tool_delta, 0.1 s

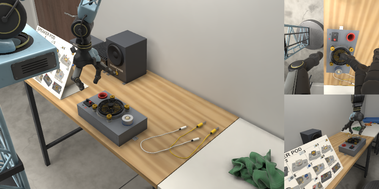R -243 772 1190, -1 100 1, 71 0 70, 54, tips 0 -40 176, 30 125 157, 0 38 178, -30 124 157. Base. Camera 996, 0 58 82, 100 0 0

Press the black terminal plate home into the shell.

done
